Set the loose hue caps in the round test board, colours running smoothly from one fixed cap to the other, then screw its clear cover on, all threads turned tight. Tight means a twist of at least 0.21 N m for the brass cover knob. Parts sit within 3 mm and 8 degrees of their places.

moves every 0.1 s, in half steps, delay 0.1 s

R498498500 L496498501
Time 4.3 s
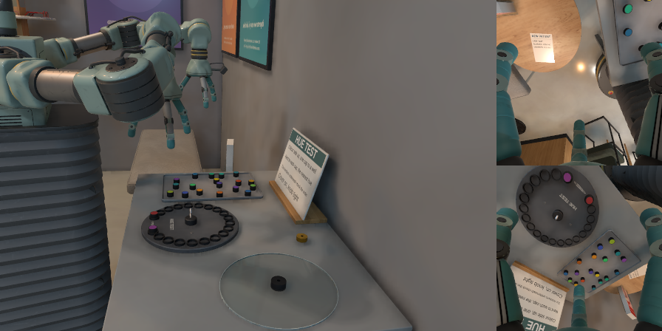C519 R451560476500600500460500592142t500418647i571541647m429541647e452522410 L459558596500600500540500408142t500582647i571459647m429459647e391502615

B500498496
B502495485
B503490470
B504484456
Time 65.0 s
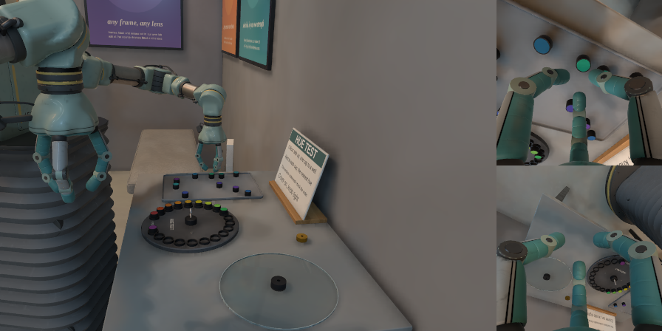C519 R435558387500600500480500598039t500472647i524514647m476514647e391520335 L475610561500600499543500590027t500522647i519489647m481489647e419541603

L496510513
hold
L498498500500500500500
L498498500
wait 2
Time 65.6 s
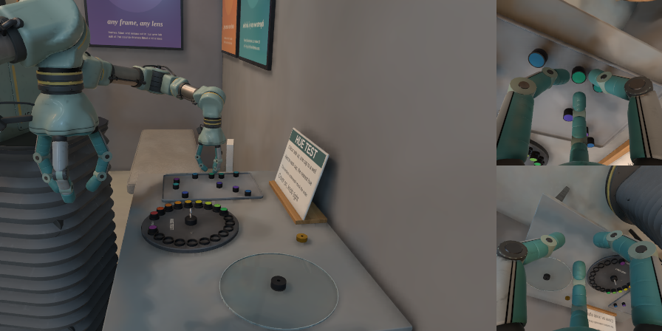C519 R435558387500600500480500598039t500472647i524514647m476514647e391520335 L475611562500600500544500590027t500522647i519489647m481489647e418542603

hold
hold
L499498496
hold
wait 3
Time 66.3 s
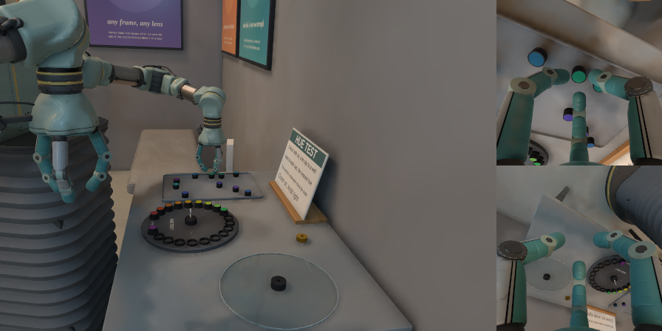C519 R435558387500600500480500598039t500472647i524514647m476514647e391520335 L475611562500600500543500590027t500522647i519489647m481489647e418542603

L498510500500508500500
L498522500500514500500
L496526501500514500500
L496522501t500495500i496503500m504502500
L498514500t500494500i495503500
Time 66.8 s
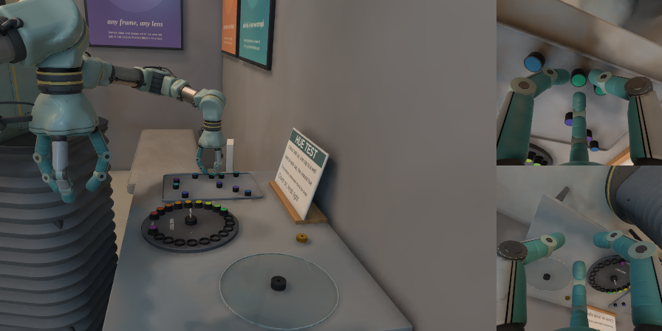C519 R435558387500600500480500598039t500472647i524514647m476514647e391520335 L475615562500600500549500587027t500522647i519489647m481489647e418544603

Lt500494500i495503500m505503500
L498502500t500498499i497502499m503502499
L498496500t500495497i492504496m507504496
L498482500t500491495i487507493m512507493
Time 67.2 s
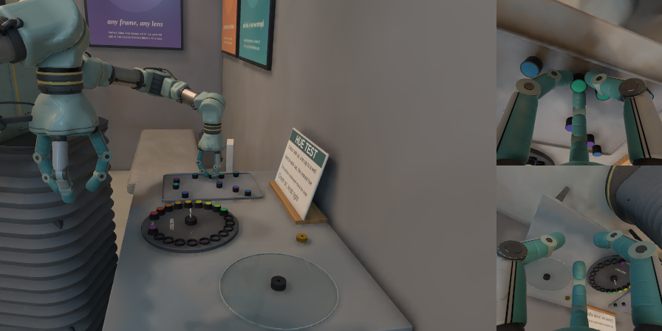C519 R435558387500600500480500598039t500472647i524514647m476514647e391520335 L475616562500600500550500587018t500517647i515491647m485491647e418544602

L499464494t500489495i487508492m513507493
L505450473
L511444443
L519454409500502500500
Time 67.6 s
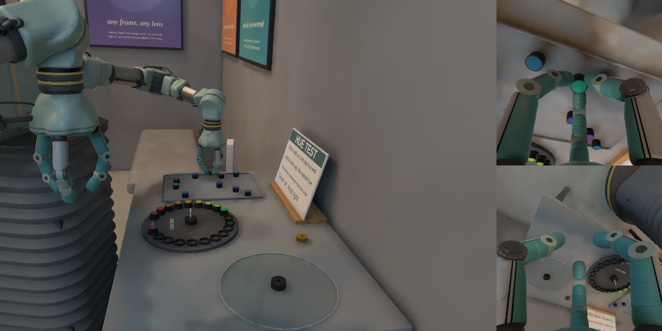C519 R435558387500600500480500598039t500472647i524514647m476514647e391520335 L475611560500600500550500587016t500515646i514492646m486492646e420542601

L525468386
L529482371500504500500
L530490367500504500500
L529494365500504500500
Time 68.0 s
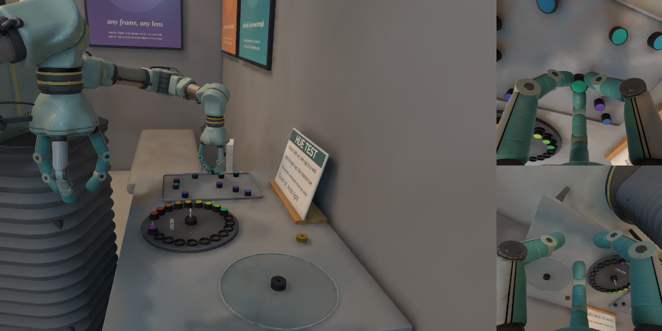C519 R435558387500600500480500598039t500472647i524514647m476514647e391520335 L480606541500600500551500586016t500515646i514492646m486492646e433543590

L529498363500504500500
L529498365
L529498365500504498500
L529496365
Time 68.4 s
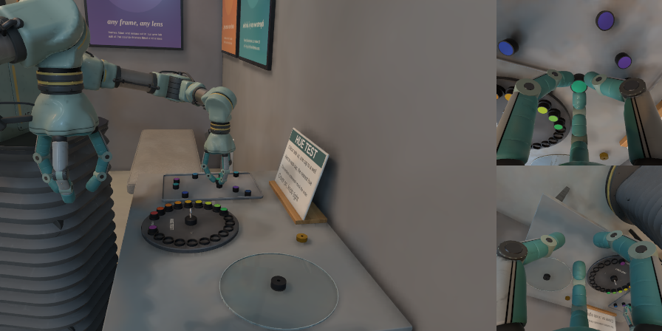C519 R435558386500600500480500598039t500472647i524514647m476514647e391520335 L485606517500600500553500585016t500515646i514492646m486492646e446545572

L529496365500504498500
L529498373
L526502382498504500500
L522508403
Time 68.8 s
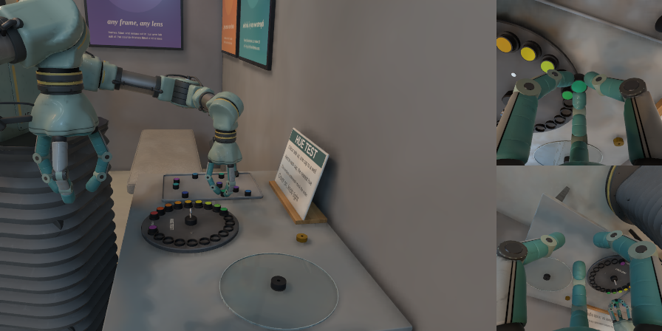C519 R435558386500600500480500598039t500472647i524514647m476514647e391520335 L490606495500600501555500584016t500515646i514492646m486492646e454546552

L515514422
L510518450
L503518473
L500512490
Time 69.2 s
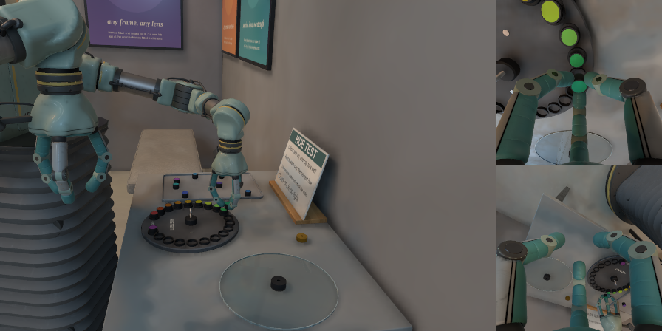C519 R435558386500600500480500598039t500472647i524514647m476514647e391520335 L493609482499600500555500583016t500515646i514492646m486492646e456547541

L500506498500500498500
hold
hold
hold
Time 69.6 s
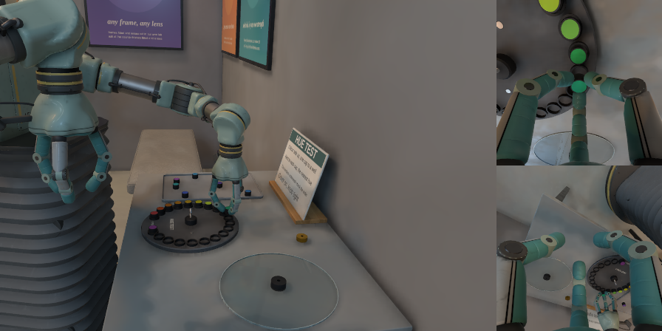C519 R435558386500600500480500598039t500472647i524514647m476514647e391520335 L494610481500600500555500583016t500515646i514492646m486492646e456548541

hold
hold
L499496504
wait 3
L496506503
L496516503
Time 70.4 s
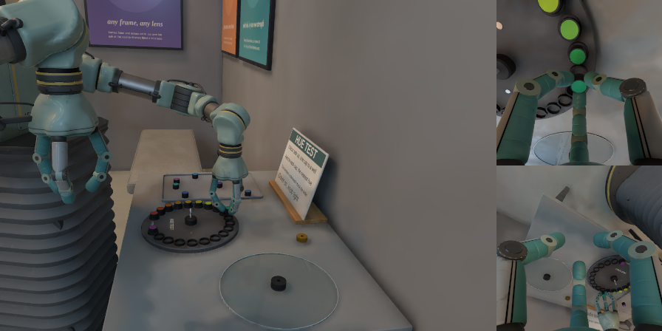C519 R435558386500600500480500598039t500472647i524514647m476514647e391520335 L494610481500600500555500583016t500515646i514492646m486492646e456548541

L496520503
L498518502
hold
hold
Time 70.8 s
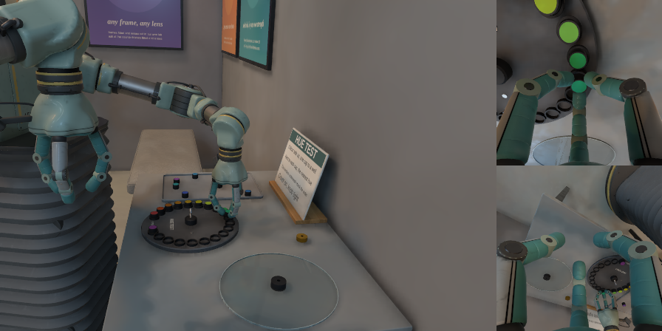C519 R435558386500600500480500598039t500472647i524514647m476514647e391520335 L493613481500600500555500583016t500515646i514492646m486492646e455550541

hold
hold
L498500502t500495498i494504497m507503497
Lt500501500i499500500m501500500
Lt500502500i501499500m499499500
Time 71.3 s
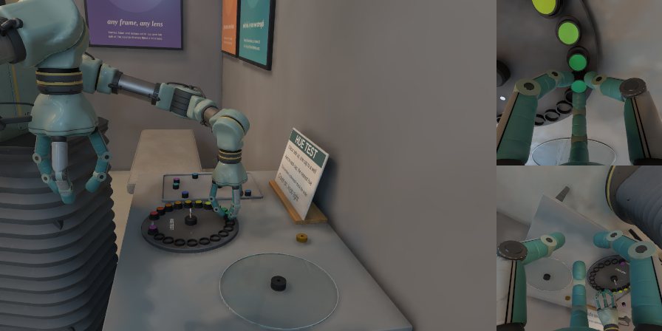C519 R435558386500600500480500598039t500472647i524514647m476514647e391520335 L493614481500600500555500583017t500516646i514492646m486492646e455550541

L498496502t500503500i502499500m497499500
L498482502t500503500i503498500m496498500
L498468511
L494460536500502500500t500502500i502499500
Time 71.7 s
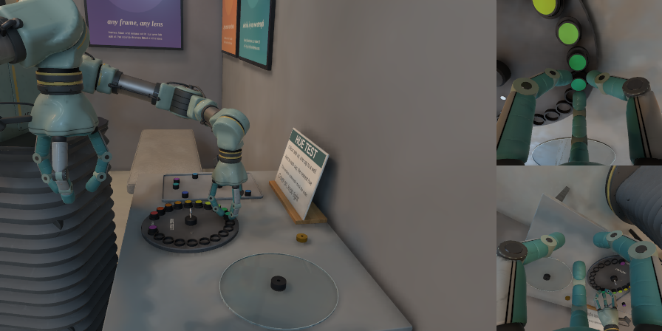C519 R435558386500600500480500598039t500472647i524514647m476514647e391520335 L494612481500600500555500583024t500520646i517490647m482490646e456549541

L489462567
L485474600500504500500t500502500i501499500
L482484621
L480494631500506500500
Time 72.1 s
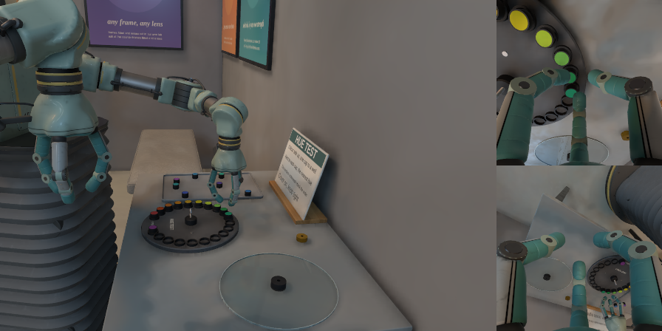C519 R435558386500600500480500598039t500472647i524514647m476514647e391520335 L492607495501600500557500582027t500522646i518489647m482490646e453546555

L481496635
L481498635500506502500m499499500
L481498635500506502500
L480498633500508500500
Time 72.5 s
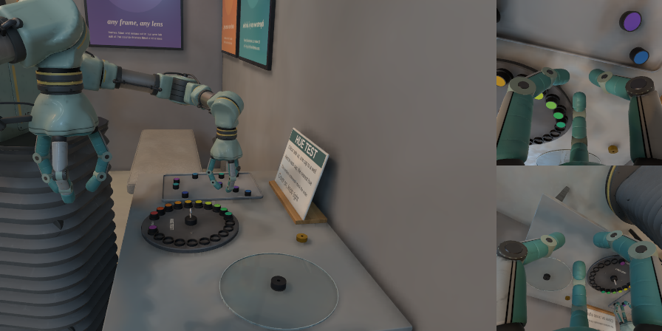C519 R435558386500600500480500598039t500472647i524514647m476514647e391520335 L489607518500600500560500580028t500522646i519489647m481489646e445544574

L483498635500508500500
L481498635500506500500
L482498633500506500500
L481498627500506500500
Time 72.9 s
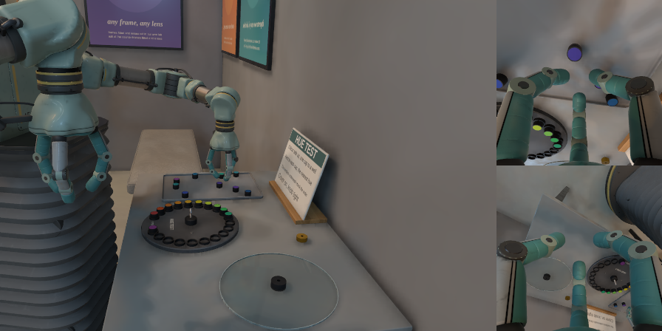C519 R435558386500600500480500598039t500472647i524514647m476514647e391520335 L486607541500600500563500578028t500522646i519489647m481489646e434542589

L484500616500506500500
L484506598500506500500
L487514577
L491516552502504500500
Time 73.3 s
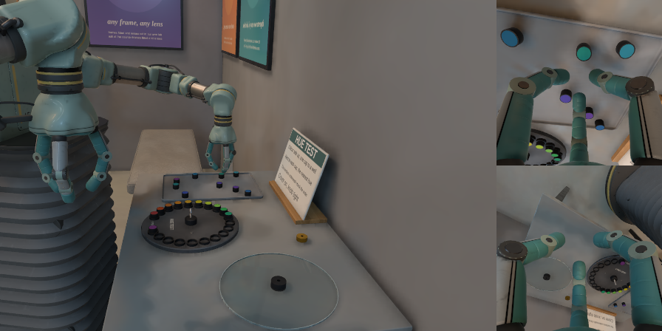C519 R435558387500600500480500598039t500472647i524514647m476514647e391520335 L484609559500600499566500576028t500522646i519489647m481489646e425540598

L495516531
L496510515
L497504507500502500500
hold
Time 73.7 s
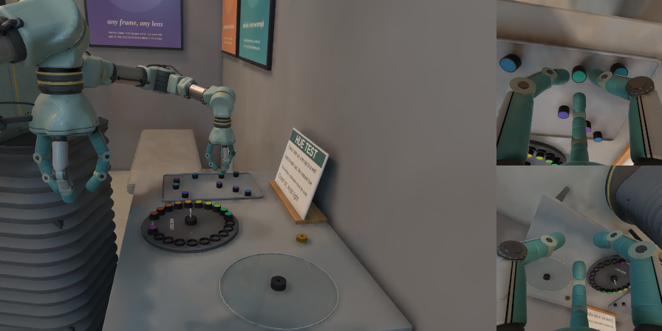C519 R435558387500600500480500598039t500472647i524514647m476514647e391520335 L483611563500600500567500575028t500522646i519489647m481489646e423541600

L498498500
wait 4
L499498496
hold
hold
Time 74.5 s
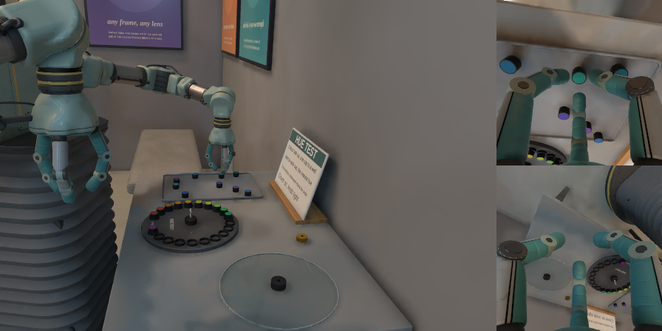C519 R435558387500600500480500598039t500472647i524514647m476514647e391520335 L483611563500600500567500574028t500522646i519489647m481489646e423541599

hold
hold
L498510500500514500500
L498522500500528500500
L498526500500528500500
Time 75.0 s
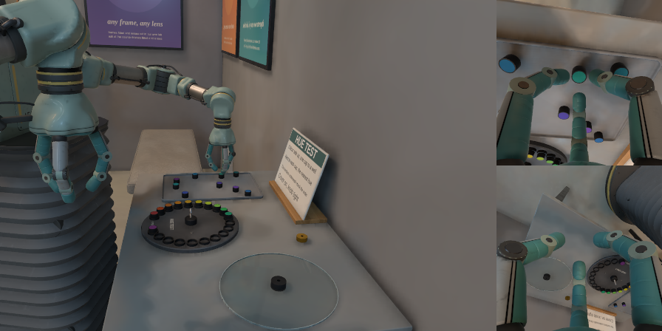C519 R435558387500600500480500598039t500472647i524514647m476514647e391520335 L483612563500600500570500572028t500522646i519489647m481489646e424542599

L498522500t500496500i496502500m503502500
L498514500i495503500
Lt500496500m504502500
Lt500496500i496503500m504502500
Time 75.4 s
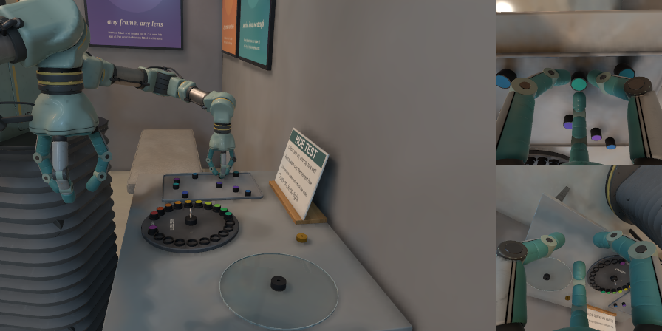C519 R435558387500600500480500598039t500472647i524514647m476514647e391520335 L483616563500600500577500564022t500519646i516491647m483490646e424543599

L498496500t500496500m504502500
L498482498t500499499i497502498m502501499
L499466494t500495497i492505495m507504496
L502450475t500491495i487508492m511507493
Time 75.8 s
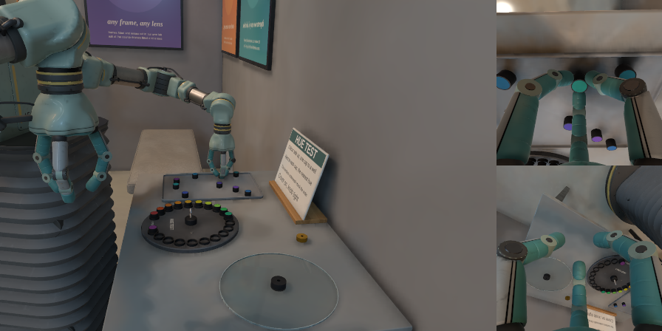C519 R435558387500600500480500598039t500472647i524514647m476514647e391520335 L483615563500600500576500564018t500517647i514492647m485491647e424542599

L505446448t500490495i487507492m512507493
L510452415500502500500i487507493
L514466390
L515480376
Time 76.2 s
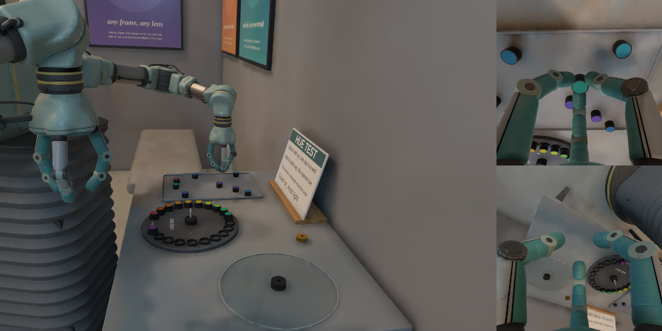C519 R435558387500600500480500598039t500472647i524514647m476514647e391520335 L485607553500600500577500564016t500516646i513493646m486492645e430540594

L516490369500502500500
L514496368500504500500
L514498368500504500500
L514498370500504500500
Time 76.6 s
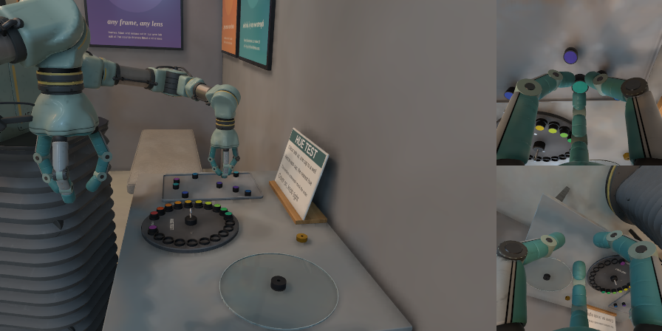C519 R435558386500600500480500598039t500472647i524514647m476514647e391520335 L487606531500600500578500563016t500516646i513493646m486492645e441542581

L516496369
L516496369500504500500
L516496369
L514498370500504498500
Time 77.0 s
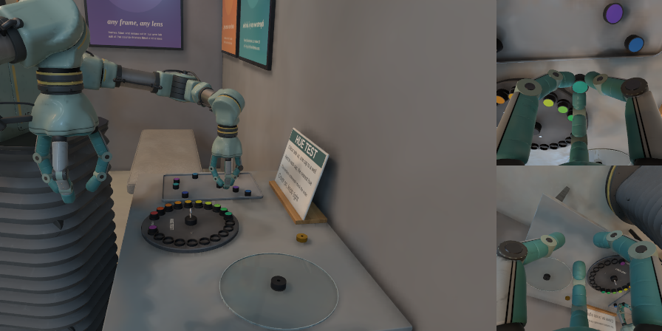C519 R435558386500600500480500598039t500472647i524514647m476514647e391520335 L490606509500600500579500561016t500516646i513493646m486492645e451543564

L514498372
L513500376498502498500
L513502386498502498500
L510508405
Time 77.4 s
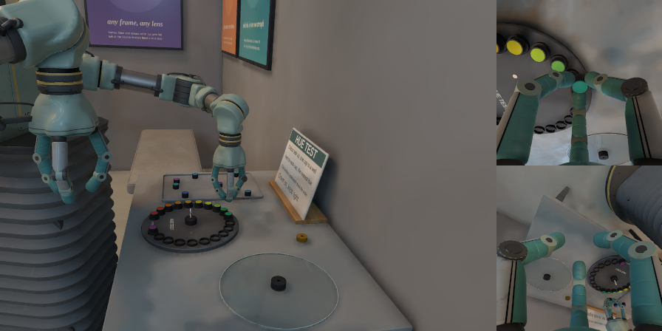C519 R435558386500600500480500598039t500472647i524514647m476514647e391520335 L493606487500600500580500560016t500516646i513493646m486492645e456543544

L507514426500502500500
L504518453
L501518473
hold
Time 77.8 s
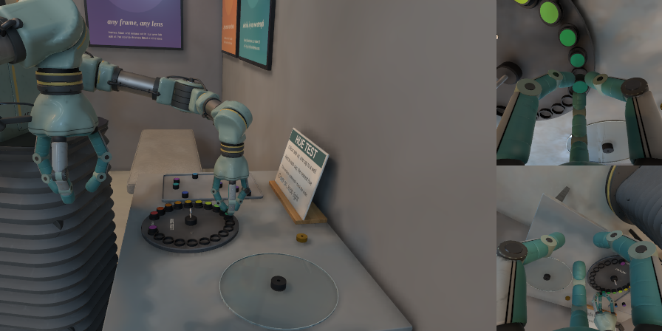C519 R435558386500600500480500598039t500472647i524514647m476514647e391520335 L495609474500600500581500559016t500516646i513493646m486492645e457545534

hold
hold
hold
hold
L498498502
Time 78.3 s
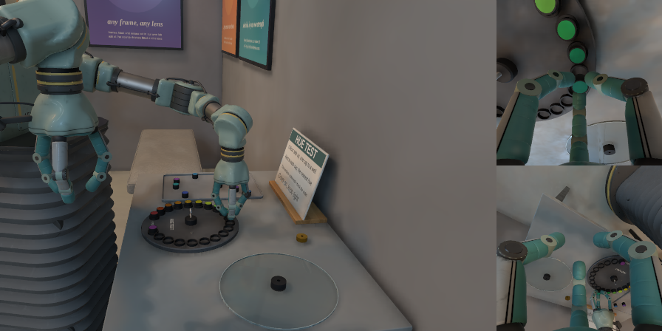C519 R435558386500600500480500598039t500472647i524514647m476514647e391520335 L495610473500600500581500559016t500516646i513493646m486492645e457546533

L499498504
Li488506494m511508494
hold
hold
L496506503
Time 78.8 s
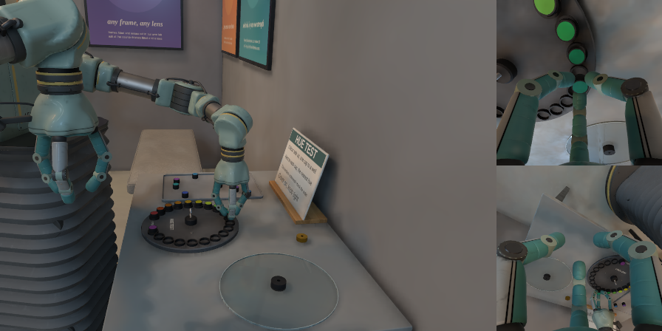C519 R435558386500600500480500598039t500472647i524514647m476514647e391520335 L495610474500600500581500559016t500516646i513493646m485492645e457546533

L494516503
L494520503
L496516503
L498510502
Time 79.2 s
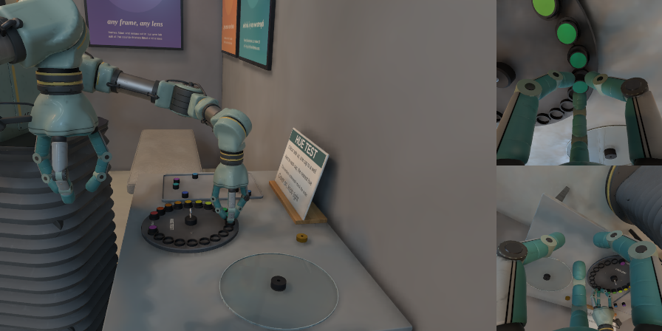C519 R435558386500600500480500598039t500472647i524514647m476514647e391520335 L494613474500600500581500559016t500516646i513493646m485492645e457547533

hold
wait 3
Lt500495498i494503497m506503497
L498498500t500501500i499500500m501500500
Lt500502500i501499500m499499500
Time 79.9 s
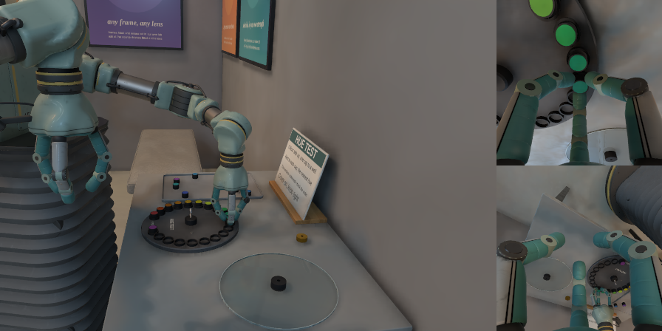C519 R435558386500600500480500598039t500472647i524514647m476514647e391520335 L494614474500600500581500559016t500517646i513492646m485492646e457548533

L498496502t500503500i502499500m498499500
L496484503i502499500m497499500
L493470509
L478460526i503498500m499499500
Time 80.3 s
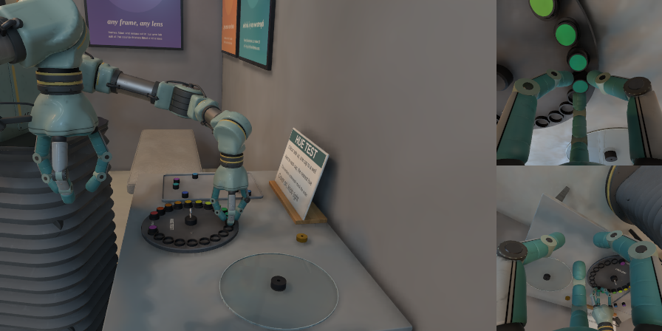C519 R435558386500600500480500598039t500472647i524514647m476514647e391520335 L494613474500600500581500559022t500520646i515491646m483491646e457547534

L462462549500502500500t500501500i503498500m499499500
L444472575t500502500i503498500
L430484591500502500500t500502501m499499501
L424492598500502500500
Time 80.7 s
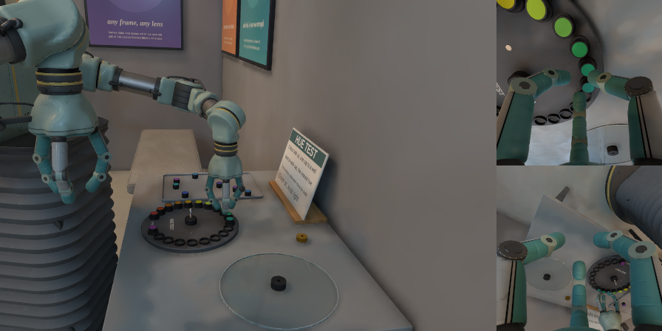C519 R435558386500600500480500598039t500472647i524514647m476514647e391520335 L488608482500600500581500559026t500521646i518489646m482490646e455545548

L420496601
L420498601500504502500
L420498601
L422498601500504502500
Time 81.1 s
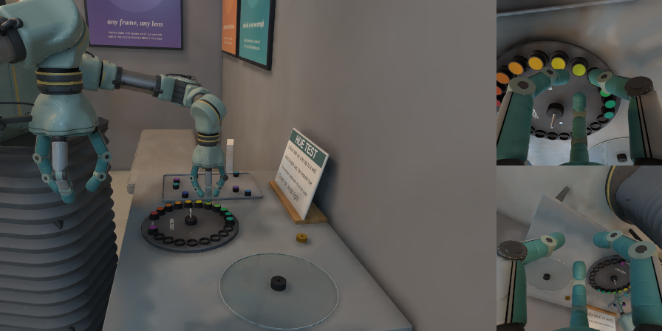C519 R435558386500600500480500598039t500472647i524514647m476514647e391520335 L475607499501600500582499557028t500522647i519489646m481489647e448545568

L422498603
L422498603500504500500
L422498601
L425500594500504502500
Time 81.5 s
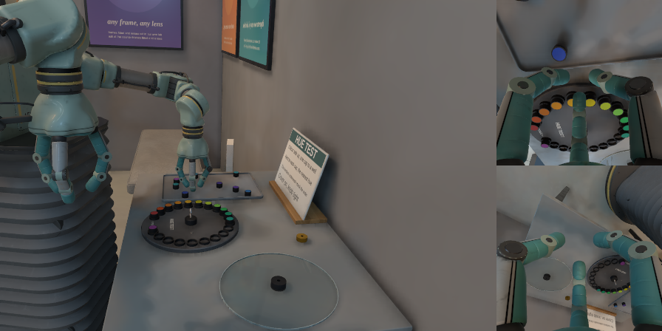C519 R435558386500600500480500598039t500472647i524514647m476514647e391520335 L462607517501600500583499556028t500522647i519489646m481489647e437544585

L430504587500504502500
L442508573
L451514559
L468516540500502500500
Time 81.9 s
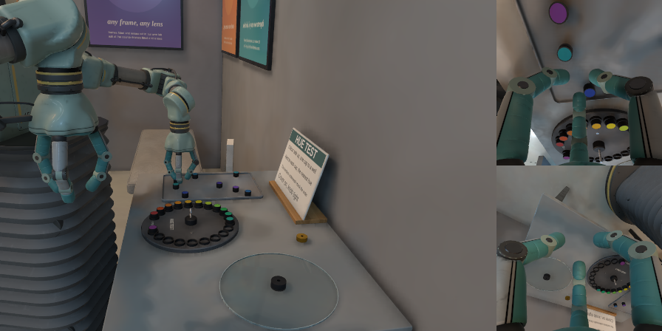C519 R435558387500600500480500598039t500472647i524514647m476514647e391520335 L451608531500600500584500554028t500522647i519489646m481489647e425543598

L480516524
hold
L497504505
L498500502
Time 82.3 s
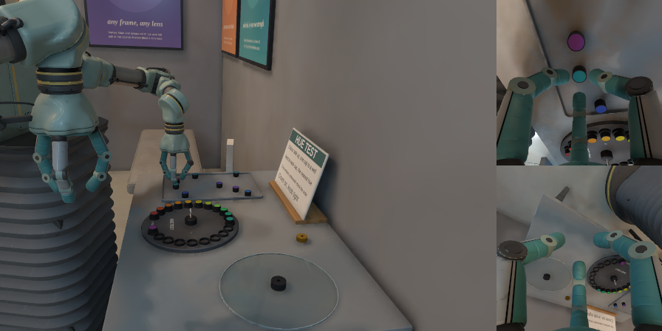C519 R435558387500600500480500598039t500472647i524514647m476514647e391520335 L448611535500600500585500553028t500522647i519489646m481489647e422543600

hold
hold
L498510498500508500500
L500522498500514500500
L500528498500514500500
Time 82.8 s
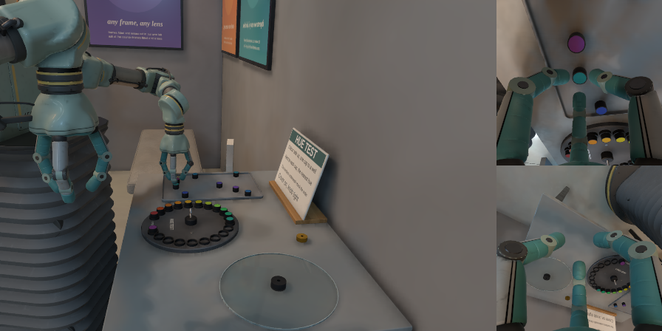C519 R435558387500600500480500598039t500472647i524514647m476514647e391520335 L447612535500600500586500552028t500522647i519489646m481489647e422544600

L500524500t500495500i497502500m504502500
L498514500i496502500m505502500
L498508500t500494500i496502500m505503500
Lt500496500i496502500m504502500
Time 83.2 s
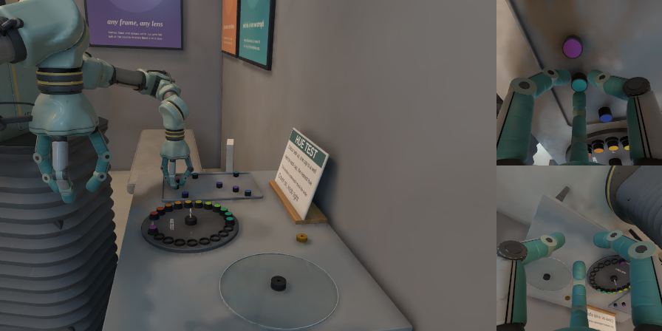C519 R435558387500600500480500598039t500472647i524514647m476514647e391520335 L448616535500600500588500547021t500518647i516490646m484491647e422546600

L498496500t500497499i497502499m503502498
L498482498t500494497i492505496m508505495
L501466496t500490494i488507492m513508492
L514450477i488507493
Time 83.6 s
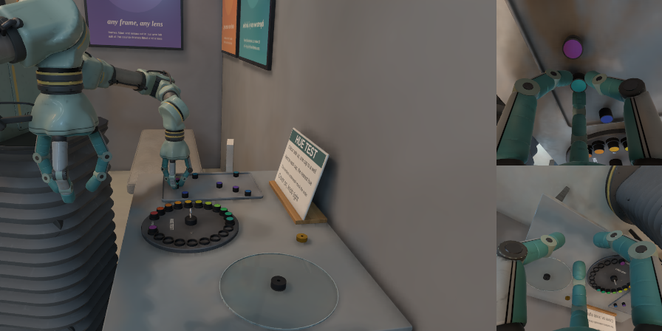C519 R435558387500600500480500598039t500472647i524514647m476514647e391520335 L448615535500600500588500547017t500516647i515491646m486492646e422545600

L531444454t500490495i488507493
L550454424
L565468404
L572482390
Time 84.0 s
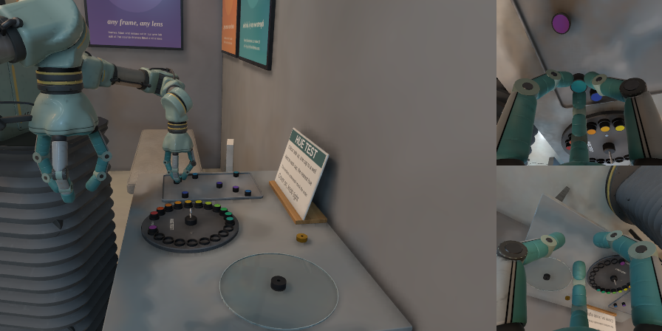C519 R435558387500600500480500598039t500472647i524514647m476514647e391520335 L454607526500600500588500547016t500515646i514491645m486492646e433543591

L576490385
L576494385
L576496385
L576496385
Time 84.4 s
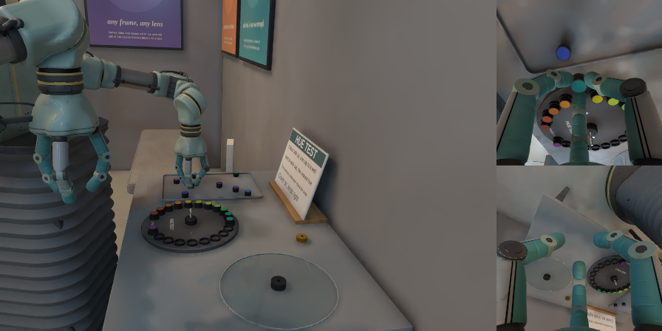C519 R435558386500600500480500598039t500472647i524514647m476514647e391520335 L467606507500600500588500547016t500515646i514491645m486492646e447544571

L576498385
L574498388
L574496388
L571498394
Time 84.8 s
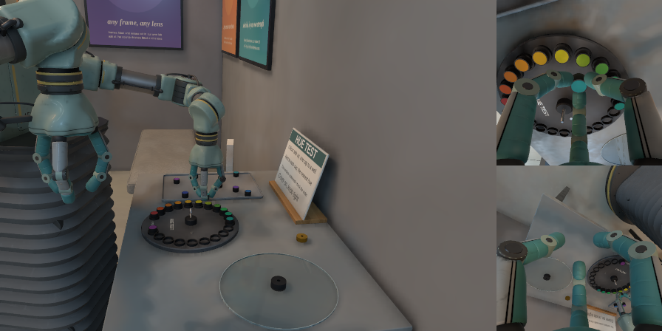C519 R435558386500600500480500598039t500472647i524514647m476514647e391520335 L480606487499600500588500547016t500515646i514491645m486492646e455544550

L566502401
L555508417
L542514436
L527518459
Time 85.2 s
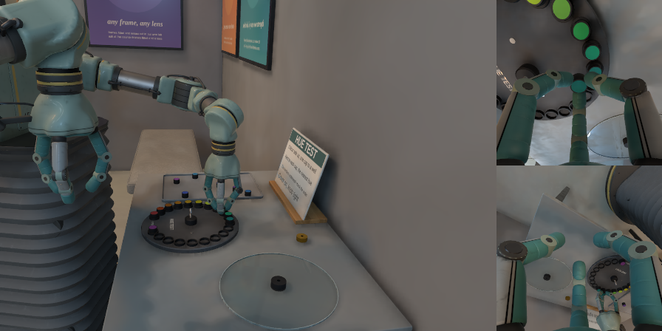C519 R435558386500600500480500598039t500472647i524514647m476514647e391520335 L491607470499600500588500547016t500515646i514491645m486492646e458543531

L514518477
L507512491
hold
Li489508494m512506494
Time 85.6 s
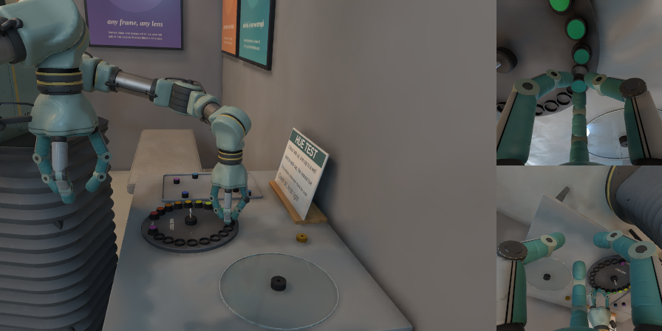C519 R435558386500600500480500598039t500472647i524514647m476514647e391520335 L494610466500600500588500547016t500515646i514491645m486492646e458545526

hold
hold
L496506503
L498516502
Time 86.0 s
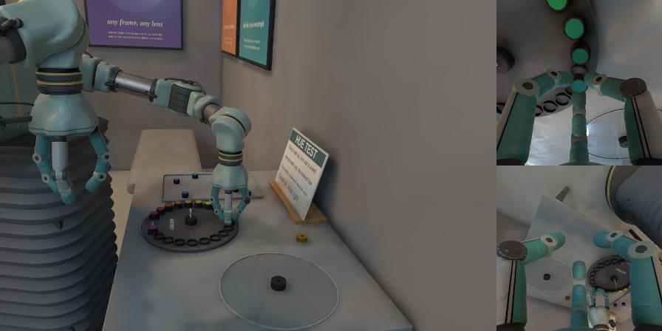C519 R435558386500600500480500598039t500472647i524514647m476514647e391520335 L494610466500600500588500547016t500515646i514492646m487492646e458545526

L498520502
L498518502
hold
hold
